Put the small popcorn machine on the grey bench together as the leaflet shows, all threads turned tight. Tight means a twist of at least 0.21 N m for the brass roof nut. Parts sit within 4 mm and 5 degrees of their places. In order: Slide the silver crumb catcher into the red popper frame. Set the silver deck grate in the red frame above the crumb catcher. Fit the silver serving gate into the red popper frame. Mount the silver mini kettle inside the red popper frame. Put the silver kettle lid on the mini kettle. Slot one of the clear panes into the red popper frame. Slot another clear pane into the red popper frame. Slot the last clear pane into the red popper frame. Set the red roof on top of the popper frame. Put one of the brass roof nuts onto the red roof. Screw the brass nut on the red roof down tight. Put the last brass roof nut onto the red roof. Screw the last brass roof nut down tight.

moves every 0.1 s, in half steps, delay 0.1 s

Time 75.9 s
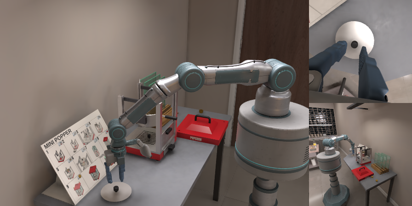C523 R464721555500600500594500535037e541603572

R499520498
R497536497
R497542497499500502500
R502544499
R502536499
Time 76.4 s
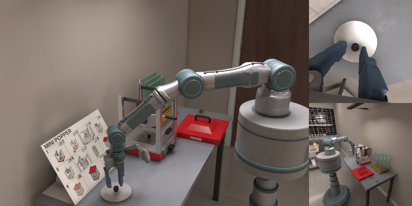C523 R463728555500600500594500535037e541611572

R498522499
R495508497
hold
hold
hold
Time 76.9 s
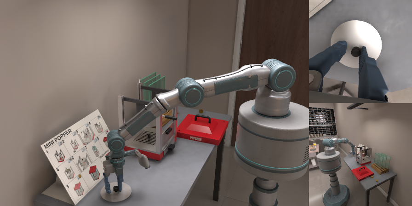C523 R461734554500600500594500535037e542620572

hold
R504496501500500500463
hold
hold
hold
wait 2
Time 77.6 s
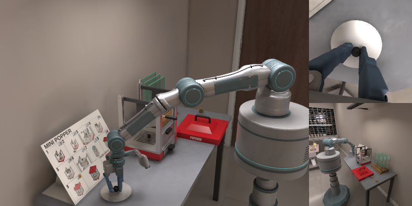C523 R461734554500600500594500535022e542620572

R504492501
R504482501
R502468499
R502458499
R504458501
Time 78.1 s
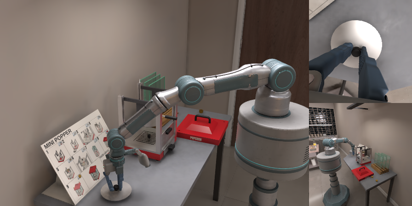C523 R461731554499600500594501535022e542616572

R502468501
R502480501
R504490501
hold
hold
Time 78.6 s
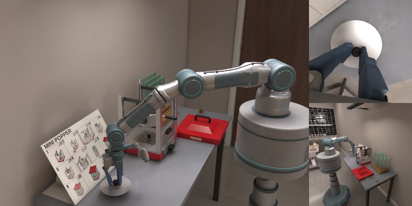C523 R461725554500600500594500535022e541610572

hold
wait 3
R505484509
R506468521500504500500
R511448536500506500500
R514434548500508500500
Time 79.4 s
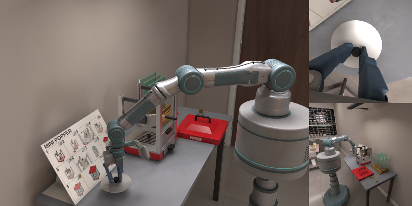C523 R462721557500600500594500533022e541606573

R517416562500510500500
R519402570500512500500
R521396575500514500500
R521394575502514499500
R523394577501512498500
